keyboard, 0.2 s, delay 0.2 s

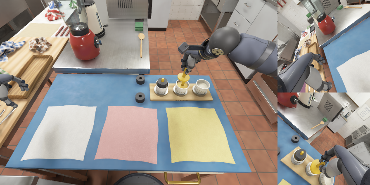R 208 392 434, 0 100 0, -10 0 99, 5, tips 15 34 124, 24 55 125, 6 54 125, -10 43 56, -22 42 51. L -470 416 307, 0 100 0, 8 0 -100, 66, tips 15 -6 125, 23 -87 125, 6 -88 126, -10 -40 66, -22 -39 60. Base. Head 0 52. Camera 1438, 0 79 62, 100 0 0

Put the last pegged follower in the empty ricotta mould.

R> d31 f3 w4 e3 x5
